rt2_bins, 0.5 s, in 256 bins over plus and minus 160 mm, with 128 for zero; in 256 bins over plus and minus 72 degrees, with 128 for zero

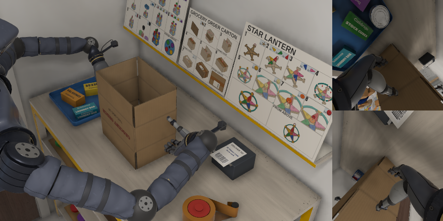R 599 -57 984, -21 98 0, 11 2 -99, 96, tips 15 -14 122, 21 106 124, 5 109 126, -13 106 122, -27 101 104. L 545 293 982, 5 -100 0, -9 0 100, 90, tips 15 4 125, 21 -100 126, 4 -101 126, -12 -102 122, -28 -101 104. Base. Camera 28 -1054 1993, 38 69 -62, 88 -48 0

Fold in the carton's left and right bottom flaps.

0 123 67 176 124 61 180 0 128 128 128 128 128 128 127 126 128 128 129 128 128 128 128 118 181 172 148 68 76 0 128 128 128 128 126 127 128 128 128 128 125 128 128 127 129 128 128 128
